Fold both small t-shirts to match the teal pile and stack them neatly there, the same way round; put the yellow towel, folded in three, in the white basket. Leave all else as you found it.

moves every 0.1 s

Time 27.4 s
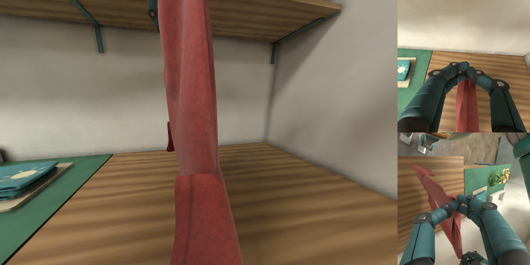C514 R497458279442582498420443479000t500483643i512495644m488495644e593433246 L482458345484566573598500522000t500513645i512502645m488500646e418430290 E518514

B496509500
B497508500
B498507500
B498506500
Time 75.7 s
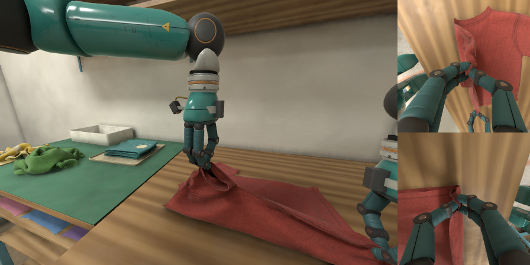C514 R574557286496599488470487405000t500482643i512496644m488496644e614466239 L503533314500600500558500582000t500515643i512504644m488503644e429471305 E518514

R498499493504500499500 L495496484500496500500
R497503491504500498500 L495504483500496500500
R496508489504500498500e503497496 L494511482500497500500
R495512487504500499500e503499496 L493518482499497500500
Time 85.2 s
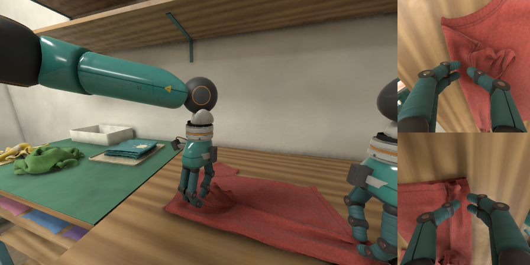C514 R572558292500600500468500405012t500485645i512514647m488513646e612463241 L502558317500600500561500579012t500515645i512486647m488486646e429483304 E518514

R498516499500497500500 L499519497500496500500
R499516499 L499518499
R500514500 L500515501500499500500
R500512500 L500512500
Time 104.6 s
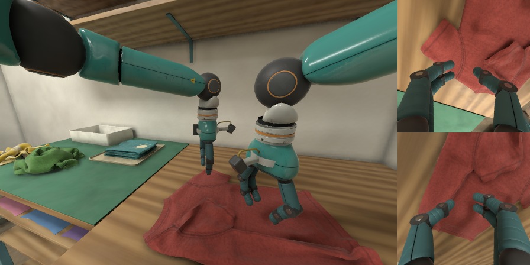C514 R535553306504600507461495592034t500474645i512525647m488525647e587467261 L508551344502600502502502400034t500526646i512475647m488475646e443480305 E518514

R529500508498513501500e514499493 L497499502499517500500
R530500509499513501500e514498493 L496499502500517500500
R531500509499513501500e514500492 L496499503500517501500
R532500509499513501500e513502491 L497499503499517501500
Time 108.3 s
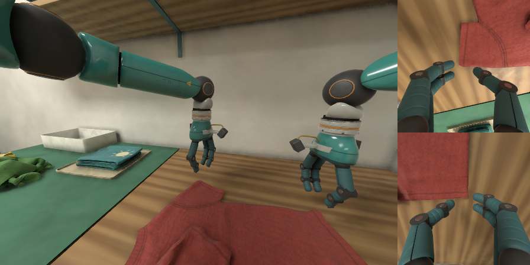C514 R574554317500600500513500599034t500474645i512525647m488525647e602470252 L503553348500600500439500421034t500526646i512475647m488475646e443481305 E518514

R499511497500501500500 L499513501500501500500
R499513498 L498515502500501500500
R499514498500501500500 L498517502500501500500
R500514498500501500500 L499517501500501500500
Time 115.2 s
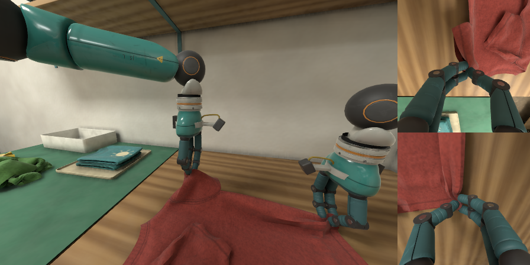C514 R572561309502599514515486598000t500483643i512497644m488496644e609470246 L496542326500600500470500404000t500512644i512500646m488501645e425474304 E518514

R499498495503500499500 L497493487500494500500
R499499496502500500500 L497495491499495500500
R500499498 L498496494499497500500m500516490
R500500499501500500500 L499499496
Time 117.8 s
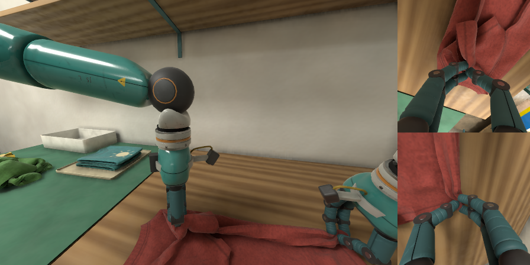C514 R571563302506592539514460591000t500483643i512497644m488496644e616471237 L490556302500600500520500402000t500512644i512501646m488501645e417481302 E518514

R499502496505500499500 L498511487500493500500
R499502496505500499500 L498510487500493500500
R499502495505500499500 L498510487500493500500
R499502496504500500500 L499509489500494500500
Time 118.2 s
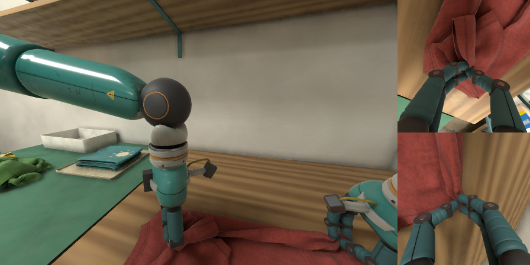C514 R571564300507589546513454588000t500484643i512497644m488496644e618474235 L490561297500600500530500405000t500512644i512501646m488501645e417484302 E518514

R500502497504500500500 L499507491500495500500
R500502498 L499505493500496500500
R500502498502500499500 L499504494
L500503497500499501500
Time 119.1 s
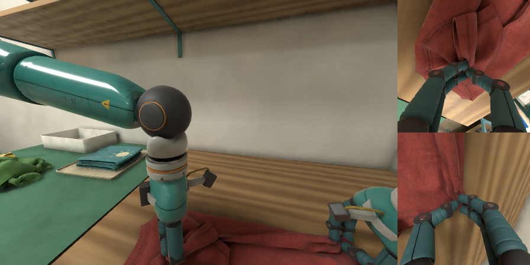C514 R571564299508587549513450586000t500484643i512497644m488496644e619476233 L489563294500600500535500406000t500512644i512501646m488501645e417486301 E518514

L500500497
R500501499 L500501496
R500501499 L501501494
R499501498 L501501494
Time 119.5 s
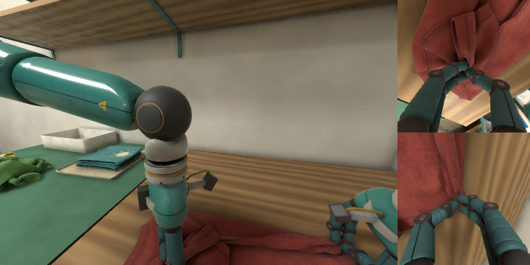C514 R571565299508587549513450586000t500484643i512497644m488496644e619476233 L490563292500600500535500406000t500512644i512501646m488501645e417487301 E518514

L500501495
R500500499 L500501495
R500500499 L500501496
hold
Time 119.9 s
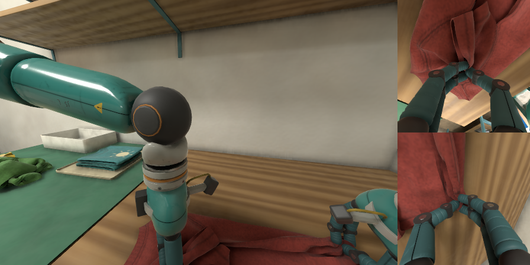C514 R571565298508587549513450586000t500484643i512497644m488496644e619476233 L490564290500600500535500406000t500512644i512501646m488501645e418487301 E518514

L500500499
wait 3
R500500500t500520491i500486491m500485491 Lt500479489i500518490m500514492
R500499499t500512496i500497497m500497497 L500499499t500488494i500506495m500503496
R500498499t500502501i500514501m500514501 Lt500501500i500489500m500488501
R500498499t500496503i500521503m500520502 L500499499t500508502i500481501m500480502
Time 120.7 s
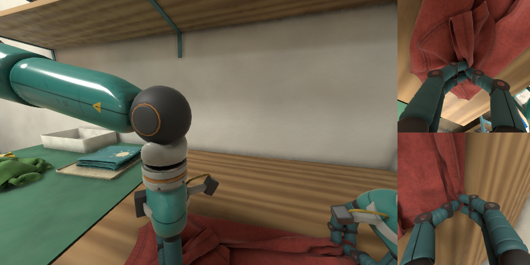C514 R571564298508587549513450586000t500485643i512501644m488500645e619476233 L490564289500600500535500406000t500511643i512498645m488499644e418487301 E518514

R500498500t500494503i500521502m500522502 L500499500t500511503i500480501m500480503
R500498500m500515501 L500499500t500509502i500486501m500487502
Ri500505500m500506500 L500499500t500503500i500494500m500495500
R500499500m500501500 Li500499500
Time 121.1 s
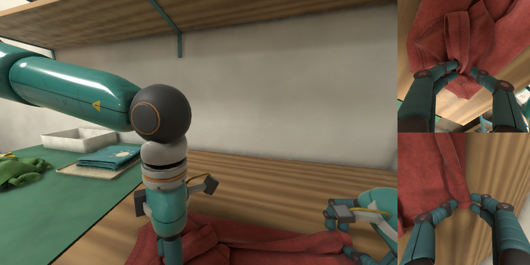C514 R571564298508587549513450586023t500480646i512520646m488520646e619475232 L490563289500600500535500406023t500521645i512480646m488480646e418487301 E518514

Ri500499500
hold
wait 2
R500497499t500499499i500501500m500501500 L500496499t500503500i500497500m500498500e500495502
R499493498t500490499i500510500m500510500e501492499 L500492498t500511500i500489500m500489500e500492502
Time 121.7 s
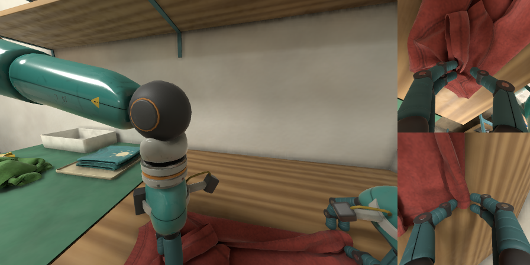C514 R571562298508587549513450586024t500479646i512520646m488520646e619475232 L490562289500600500535500406025t500521645i512480646m488480646e418486302 E518514

R499488496t500482499i500518500m500518500e501489498 L500487497t500519500i500482500m500482500
R498485495500499500500t500483500i500517500m500517500e502487496 L501484498500499500500i500484500
R498486495498495499500 L500485498500496500500t500510500m500490500
R499487496495492498500t500496500 L500485500500493500500
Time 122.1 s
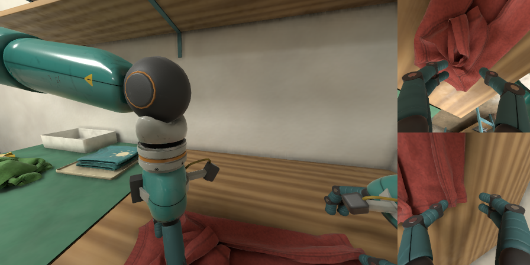C514 R570557296506587548508451587058t500461645i512537646m488537646e620470231 L490556288500600500539500408058t500539645i512463646m488463646e418482302 E518514

R499487497494489497500 L499485502500491500500
R499488496493487496500 L498487503500489500500
R499489496493486496500 L498488504500488500500
R499489497493486496500 L498488505500488500500
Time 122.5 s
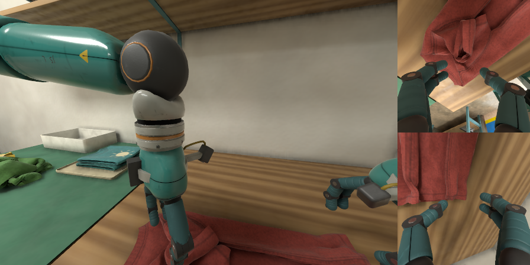C514 R569552294503592540489460591060t500461645i512538646m488538646e619462231 L489550290500600500553500415060t500539645i512462646m488463646e416479302 E518514

R499490497492486496500 L496490507500488500500
R499491497492486496500 L495491509500488500500
R499493498493486496500 L495491511500489500500
R499494498493486496500 L495492511500489500500
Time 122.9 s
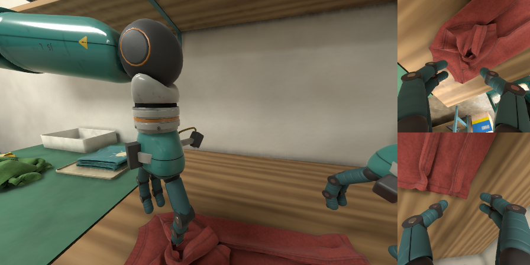C514 R569548292501595530468472590060t500461645i512538646m488538646e618457232 L487546294500600500567500426060t500539645i512462646m488463646e413477301 E518514

R499494498492486496500 L494494513500488500500
R499495499492486496500 L493495515500488500500
R500497500494487496500 L493496514500490500500
R499499500495489497500e494494507 L494498512500492500500
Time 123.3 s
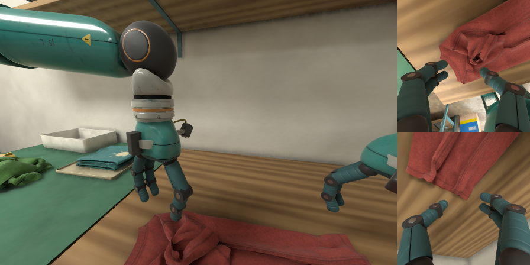C514 R569546292502598521449483584060t500461645i512538646m488538646e615454234 L484544299500600500578500437060t500539645i512462646m488463646e410475300 E518514

R500499500496492497500 L495499511500493500500
R500499500497495498500 L497500508500495500500
L499500504
R500500500499499500500 L500500501
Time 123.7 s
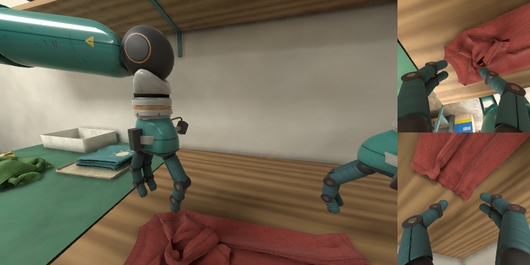C514 R568546292503598517443487582060t500461645i512538646m488538646e614452236 L483543302500600500581500442060t500539645i512462646m488463646e409474300 E518514

hold
hold
R495499499501499500500t500504500i500496500m500496500 L501500502500499500500t500504500i500496500m500495500
R490498498501497499500t500512500i500488500m500488500 L503500504500498500500t500513500i500487500m500487500
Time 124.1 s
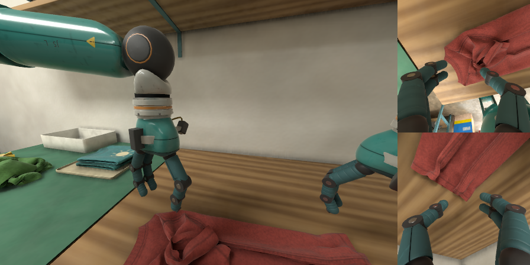C514 R567545291502598517442487581057t500463645i512536646m488536646e614452236 L483543303500600500582500443064t500541645i512461646m488460646e409474300 E518514

R485497497502495498500t500512500 L506501506499496501500t500520500i500479500m500479500
R481496496502494498500t500511500i500489500m500489500 L508501508499495501500t500523500i500475500m500475500
R475496494502493498500t500507499i500495499m500495499 L509502510498494501500t500518500i500480500m500480500
R472496494502492498500t500502500i500497500m500498500 L510502511498493500500t500511500
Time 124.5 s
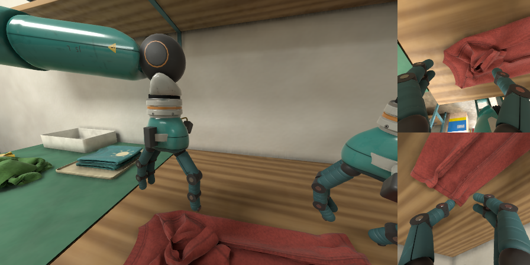C514 R558544289504598520434487574032t500475645i512525646m488525646e611451239 L487544306499600497586500449115t500565646i512434647m488434647e412475301 E518514

R470496495502491498500t500506498i500495499m500495499 L510503511499493500500t500506500
R470497496503491497500t500514495i500489497m500489497 L509503510499493500500i500499500m500499500
R471498497503491497500t500502500i500499500m500499500e480496517 L509504509498492501500t500501500
R471498498502491498500t500496502m500502501 L509505508498492501500
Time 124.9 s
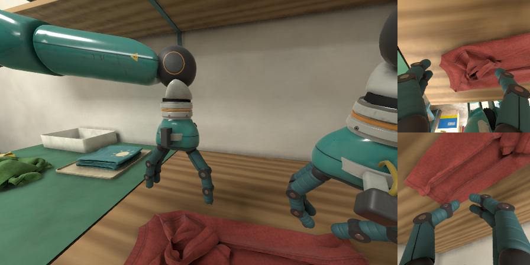C514 R545543288505597525425487564020t500482643i512519645m488519645e603450246 L491546310499600495591499460121t500569646i512432647m488432647e417477302 E518514

R471498500502491498500i500505502 L509505508499493501500
R471499501502491498500 L508506506499493500500
R472499503503491497500 L507505505498492500500
R472500504503491497500 L506505503498493501500
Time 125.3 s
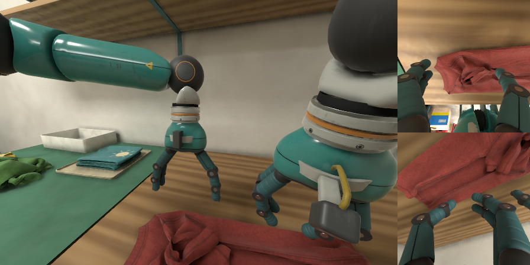C514 R533542289505596529416488553029t500477645i512523647m488522646e594450253 L494548313499600492595499470121t500569646i512432647m488432647e421479303 E518514

R471500506503492497500 L506506502499494501500
R471500508504492497500e472499515 L506507501499496501500
R471502508504493497500e470500515 L506508500499497501500
R470503508504493497500e469502514 L506508500499497501500
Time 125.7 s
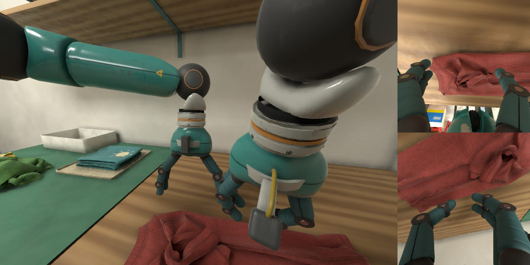C514 R520543292506594534410490543029t500477645i512523647m488522646e582450260 L497551313497599490597500476121t500569646i512432647m488432647e425481304 E518514

R469504509505493497500 L507510500499497501500
R470504509505493497500 L506510501499497501500
R471506509505493497500 L505512500499497501500
R473506509505493496500 L504512500499497501500
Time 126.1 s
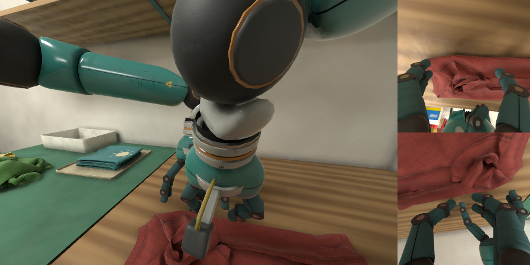C514 R508545296507591542406492533029t500477645i512523647m488522646e569453265 L499556313496599488598501480121t500569646i512432647m488432647e429484304 E518514

R475507508504493496500 L504512500499497501500
R478509508504494497500 L503513500499498501500
R483512510504495501500 L501514500
R487515511504496504500e493513503 L500515500500499500500
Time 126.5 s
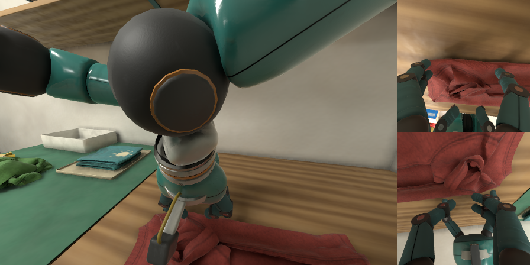C514 R499549300505588547403492524029t500477645i512523647m488523646e560457268 L500561313495599487598502483121t500569646i512432647m488432647e431487304 E518514

R491518512504497505500e497514503 L500514500
R493518512503497504500 L500513500
R496515510502498503500 L500511500
R498510508502498502500 L500507500
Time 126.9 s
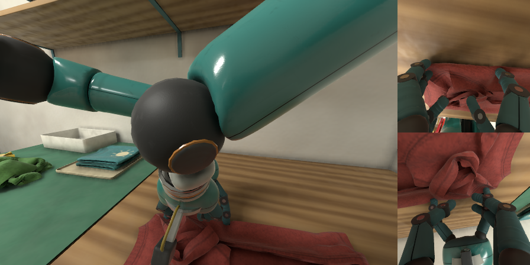C514 R496556305498586551403486521029t500477645i512523647m488523646e558463269 L500566313496599487599502483121t500569646i512432647m488432647e432490303 E518514

R500506504 L500504500
R500502501501500501500
hold
hold
hold
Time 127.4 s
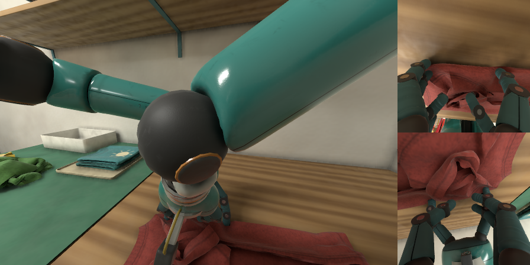C514 R496557306497585552403485520029t500477645i512523647m488523646e559465269 L500567313496599487599501483121t500570645i512432647m488432647e432491303 E518514

R501501503 L499502500t500499500
R501502505
R501503506 L500503500
R500504507 L500504500
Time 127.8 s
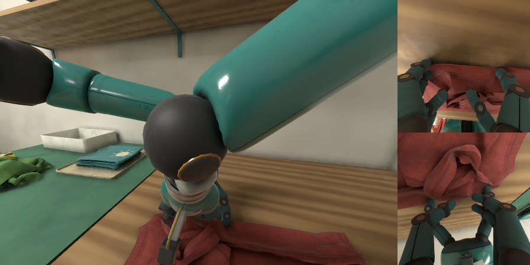C514 R496558308497585552403485520029t500477645i512523647m488523646e559466269 L500567313497599487599501483121t500570645i512432647m488432647e431491303 E518514

R501506506
R501508505
R500511503 Lt500498501m500501500
R500512500
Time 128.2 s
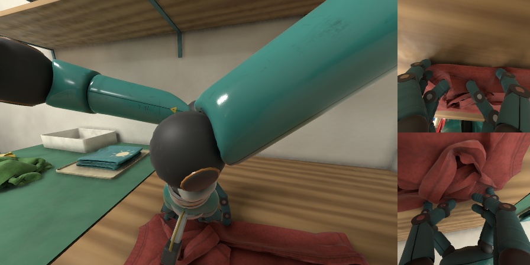C514 R497562309497585552403485520029t500477645i512523647m488523646e559469269 L500567313497599487599501483121t500570645i512432647m488432647e431491303 E518514

R500510499499500500500
R500505498498500500500
R500502496496500500500
R501500494495500500500 Lt500498501
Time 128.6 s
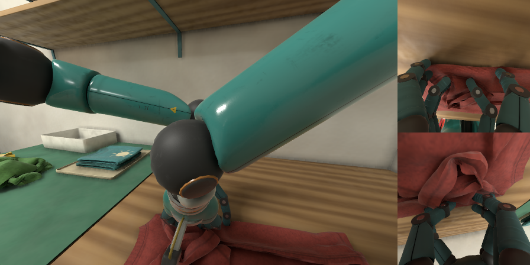C514 R497564308497587548403486520029t500477645i512523647m488523646e558470270 L500567313497599487599500483121t500569645i512432647m488432647e431491303 E518514

R501499492495500500500
R500500490495501500500
R499500488494501500500
R499499487494500500500t500499500 L499504500t500498501
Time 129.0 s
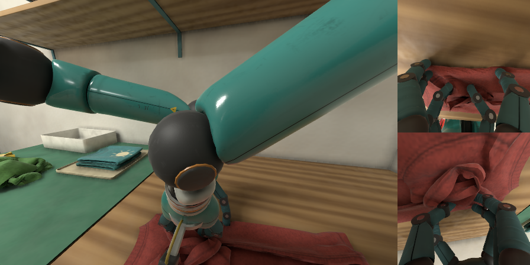C514 R496564303498591541403487522029t500476645i512523647m488523646e559469269 L500567313497599487599500483121t500569645i512432647m488432647e431491303 E518514

R500499487495500500500e500494500
R500500487495500500500
R500500488494500500500
R500499488494501500500
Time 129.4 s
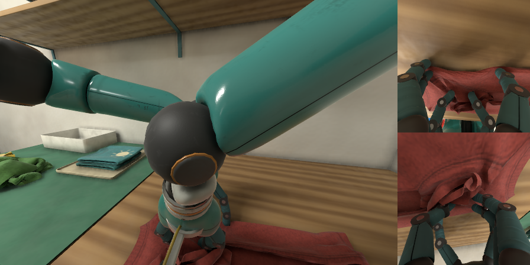C514 R496564297497594534403489523030t500476645i512523647m488523646e560468269 L500567313498599487599500483120t500569645i512432647m488432647e431491303 E518514

R500500488494501500500
R500500488494500500500
R500500487494500500500
R499500486494500500500t500501500
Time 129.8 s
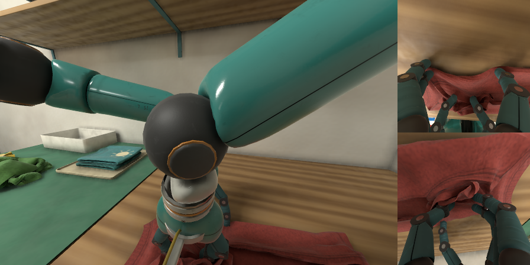C514 R497564293498596527403491524031t500474646i512523647m488523646e560467269 L500567313497599486598500483119t500568646i512432647m488433647e431491303 E518514

R499500485493501501500 L499504501
R498500484493501501500 Lm500498500
R499501485493501500500t500503499
R500500489494500500500 Lt500501500
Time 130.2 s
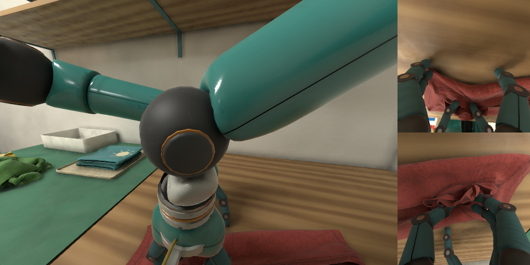C514 R497564286498598517404493526029t500477645i512523647m488523646e561468269 L500567313497599487599501483120t500568646i512431647m488432647e431491303 E518514

R500500490494500500500
R500500491494501500500t500499500
R501501493494501500500
R501500494495500500500 Lm500501500
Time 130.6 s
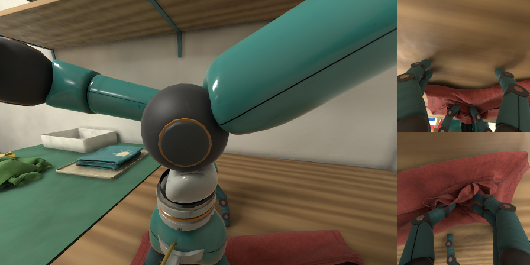C514 R497564282498600509404495527029t500476645i512523647m488523646e562469269 L500567313497599487599501483121t500569646i512431647m488431647e431491303 E518514

R501497495496500500500
R500494495497500500500
R500491497498500500500e501492499
R500491498e501491499
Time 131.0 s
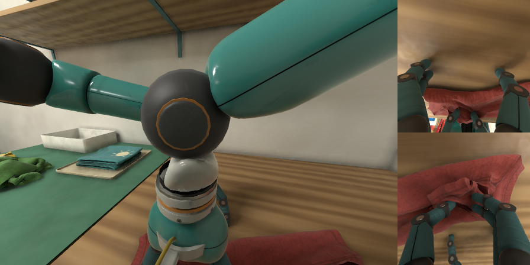C514 R497561280498600506404496526029t500476645i512523647m488523646e563467269 L500567313497599487599501483121t500569646i512431647m488432647e431491303 E518514

R500492499499500500500e501494499
R500495499e501497500 Lt500499500
R500497500499500500500
hold
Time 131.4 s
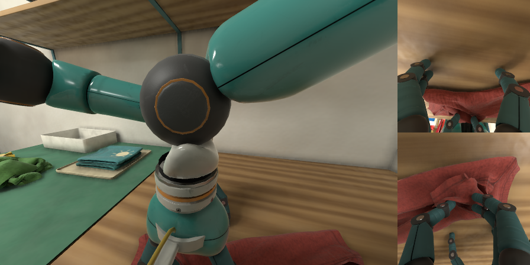C514 R497559280498600504404496526030t500476645i512523647m488523646e563465269 L500567313497599487599501483121t500569645i512431647m488432647e431491303 E518514

Lt500499500
Li500501500
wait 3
R501498503t500497500i500503500m500503500 L500497500t500496500i500503500m500502500
R502495506t500493500i500507500m500507500 L500491501t500488500i500511500m500510500e502491502
R503492509m500507500 L500484502t500488500i500512500m500511500
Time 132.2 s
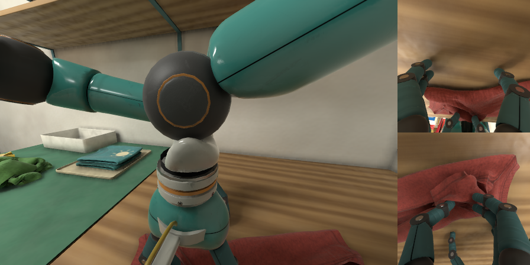C514 R497558281498600504404496526035t500473645i512525647m488525646e564465269 L500566313496599487599502483112t500565645i512436647m488436647e431490304 E518514

R503489510 L498480503t500490500i500511500m500511500
R504487512500499500500 L496478504500501500500t500494500i500512500m500511500
R507485512499497500500 L493477507502502499500t500496500i500512500m500511500
R513483510499495499500 L488478511503503499500t500495500i500512500m500511500
